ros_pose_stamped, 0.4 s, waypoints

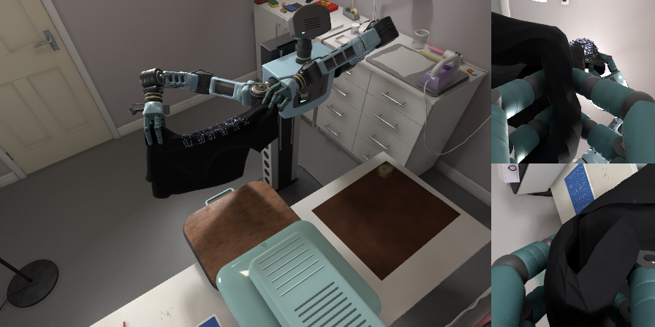R 126 -717 1247, 68 -40 -61, -53 31 -79, 1, tips 18 -5 132, 19 12 132, -19 10 132, -19 -6 132. L 201 -292 1252, 6 -98 -19, 1 -19 98, 0, tips 18 0 128, 19 -16 129, -19 -18 130, -19 0 128. Camera 995 -825 1991, -59 31 -74, 53 85 -7
right_pose: {position: {x: 0.1256, y: -0.7172, z: 1.2469}, orientation: {x: -0.448, y: 0.778, z: -0.382, w: 0.218}}
right_gripper: {position: 0.0008}
right_thumb: {thumb_x: 0.0184, thumb_y: -0.0047, thumb_z: 0.1322}
right_index: {index_x: 0.0186, index_y: 0.0122, index_z: 0.1320}
right_middle: {middle_x: -0.0186, middle_y: 0.0096, middle_z: 0.1323}
right_ring: {ring_x: -0.0186, ring_y: -0.0065, ring_z: 0.1324}
left_pose: {position: {x: 0.2007, y: -0.2923, z: 1.2517}, orientation: {x: 0.772, y: 0.023, z: 0.019, w: 0.635}}
left_gripper: {position: 0.0005}
left_thumb: {thumb_x: 0.0183, thumb_y: 0.0002, thumb_z: 0.1278}
left_index: {index_x: 0.0186, index_y: -0.0165, index_z: 0.1291}
left_middle: {middle_x: -0.0186, middle_y: -0.0178, middle_z: 0.1301}
left_ring: {ring_x: -0.0186, ring_y: -0.0001, ring_z: 0.1281}

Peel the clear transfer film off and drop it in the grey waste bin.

right_pose: {position: {x: 0.1194, y: -0.7177, z: 1.2461}, orientation: {x: -0.446, y: 0.780, z: -0.382, w: 0.215}}
right_gripper: {position: 0.0000}
right_thumb: {thumb_x: 0.0183, thumb_y: 0.0213, thumb_z: 0.1154}
right_index: {index_x: 0.0186, index_y: -0.0249, index_z: 0.1075}
right_middle: {middle_x: -0.0186, middle_y: -0.0265, middle_z: 0.1071}
right_ring: {ring_x: -0.0186, ring_y: 0.0286, ring_z: 0.1063}
left_pose: {position: {x: 0.1983, y: -0.2925, z: 1.2514}, orientation: {x: 0.769, y: 0.024, z: 0.016, w: 0.638}}
left_gripper: {position: 0.0000}
left_thumb: {thumb_x: 0.0183, thumb_y: -0.0152, thumb_z: 0.1185}
left_index: {index_x: 0.0186, index_y: 0.0116, index_z: 0.1141}
left_middle: {middle_x: -0.0186, middle_y: 0.0116, middle_z: 0.1145}
left_ring: {ring_x: -0.0186, ring_y: -0.0254, ring_z: 0.1098}
